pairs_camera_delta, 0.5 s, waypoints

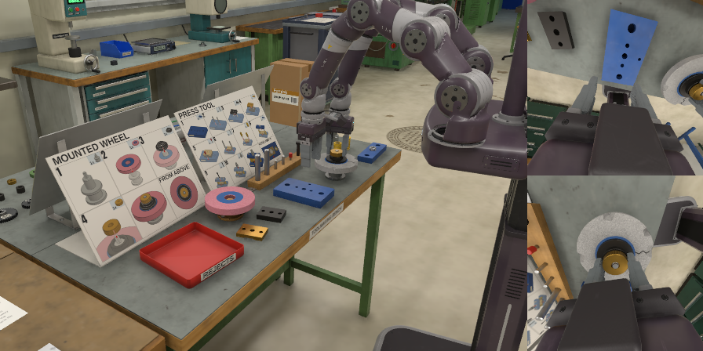R 253 -85 1659, 0 91 41, 93 15 -33, 43. L 146 -51 1477, 0 91 41, 51 -35 78, 62. Base. Camera 711, 0 -91 -42

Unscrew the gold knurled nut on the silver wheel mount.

R: position x=-1 y=+0 z=+0 rotation rx=+0.5 ry=-62.3 rz=-28.0 grip=-10 | L: position x=+0 y=+0 z=+0 | base forward=+0 left=+0 turn_left=+0.0
